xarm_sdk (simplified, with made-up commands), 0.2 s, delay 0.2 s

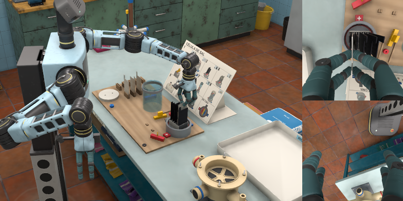R 132 -490 318, 0 0 -100, 0 100 0, 112, tips 19 -66 131, 19 66 131, -19 66 131, -19 -66 131. L 586 62 192, -3 -2 -100, -52 85 0, 0, tips 19 5 130, 19 -6 131, -19 -6 130, -19 4 130. Base. Camera 248 -1570 1248, 8 84 -53, 100 -10 0
right.set_servo_cartesian([131.6, -490.5, 318.3, 179.9, -0.1, -180.0])
right.set_gripper_position(850)
right.move_thumb(18.6, -65.9, 131.1)
right.move_index(18.6, 65.7, 131.2)
right.move_middle(-18.6, 65.7, 131.2)
right.move_ring(-18.6, -65.8, 131.2)
left.set_servo_cartesian([586.5, 62.1, 191.8, 179.9, -2.3, -148.5])
left.set_gripper_position(0)
left.move_thumb(18.7, 5.1, 130.2)
left.move_index(18.6, -6.3, 130.9)
left.move_middle(-18.6, -5.5, 129.8)
left.move_ring(-18.6, 4.2, 129.9)
base.move(0.0, 0.0, 0.0)

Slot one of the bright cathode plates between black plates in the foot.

right.set_servo_cartesian([131.5, -490.3, 318.4, 179.9, -0.1, -180.0])
right.move_thumb(18.6, -65.8, 131.2)
right.move_ring(-18.6, -65.7, 131.2)
left.set_servo_cartesian([587.7, 62.4, 187.8, 179.9, -2.3, -148.5])
left.set_gripper_position(3)
left.move_thumb(18.7, -15.4, 117.5)
left.move_index(18.6, 26.6, 106.9)
left.move_middle(-18.6, 24.2, 108.7)
left.move_ring(-18.6, -25.2, 108.2)
base.move(-0.1, 0.2, 0.0)
